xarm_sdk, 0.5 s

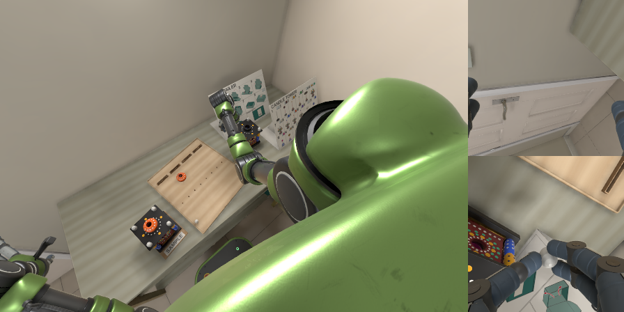R 620 -432 159, 27 4 -96, 69 68 23, 6, tips 0 -12 145, 12 10 146, -12 12 146. L 524 427 301, 80 37 -47, -43 -20 -88, 126, tips 0 75 145, 12 -74 147, -12 -74 147. Base. Head -40 57. Camera 88 -44 901, 41 -34 -84, -64 -77 0
right.set_servo_cartesian([619.9, -432.0, 158.6, 166.8, 8.9, 132.4])
right.set_gripper_position(39)
right.move_thumb(0.0, -12.0, 144.7)
right.move_index(11.5, 9.6, 146.0)
right.move_middle(-11.5, 12.3, 146.4)
left.set_servo_cartesian([524.3, 426.7, 300.9, -118.2, 0.0, -65.4])
left.set_gripper_position(850)
left.move_thumb(0.0, 75.2, 145.4)
left.move_index(11.5, -74.1, 146.5)
left.move_middle(-11.5, -74.1, 146.5)
base.move(0.0, 0.0, 0.0)
head.move(-39.5, 57.3)

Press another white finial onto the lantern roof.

right.set_servo_cartesian([618.2, -500.2, 167.3, 170.9, 0.0, 159.6])
right.set_gripper_position(0)
right.move_thumb(0.0, -5.1, 141.7)
right.move_index(11.5, 4.3, 144.4)
right.move_middle(-11.5, 4.6, 143.5)
left.set_servo_cartesian([524.0, 426.4, 301.0, -118.2, 0.0, -65.4])
base.move(-0.1, 0.0, 0.0)
head.move(-39.4, 57.1)
